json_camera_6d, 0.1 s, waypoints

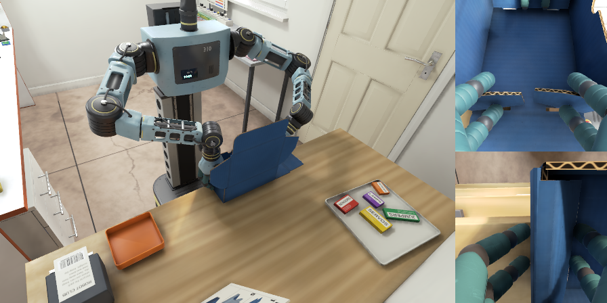R -58 114 934, -4 75 66, 85 -33 42, 39, tips 19 -8 131, 19 48 131, -19 48 131, -19 -9 131. L 140 20 1008, -64 75 15, -54 -58 61, 68, tips 19 42 131, 19 -42 131, -19 -38 131, -19 38 131. Base. Camera 1513, 5 -75 -66
{"right": {"position": [-0.058, 0.114, 0.934], "rotation": [-0.529, -0.579, 0.620, 0.848, -0.329, 0.416], "gripper": 0.039, "thumb": [0.019, -0.008, 0.131], "index": [0.019, 0.048, 0.131], "middle": [-0.019, 0.048, 0.131], "ring": [-0.019, -0.009, 0.131]}, "left": {"position": [0.140, 0.020, 1.008], "rotation": [-0.549, -0.312, -0.775, -0.536, -0.580, 0.613], "gripper": 0.068, "thumb": [0.019, 0.042, 0.131], "index": [0.019, -0.042, 0.131], "middle": [-0.019, -0.038, 0.131], "ring": [-0.019, 0.038, 0.131]}, "base": [0.000, 0.000, 0.000]}

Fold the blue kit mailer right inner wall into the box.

{"right": {"position": [-0.058, 0.115, 0.934], "rotation": [-0.530, -0.579, 0.620, 0.847, -0.335, 0.412], "gripper": 0.035, "thumb": [0.019, -0.005, 0.131], "index": [0.019, 0.047, 0.131], "middle": [-0.019, 0.048, 0.131], "ring": [-0.019, -0.005, 0.131]}, "left": {"position": [0.140, 0.022, 1.011], "rotation": [-0.544, -0.314, -0.778, -0.535, -0.585, 0.610], "gripper": 0.067, "thumb": [0.019, 0.041, 0.131], "index": [0.019, -0.040, 0.131], "middle": [-0.019, -0.041, 0.132], "ring": [-0.019, 0.042, 0.131]}, "base": [0.000, 0.000, 0.000]}
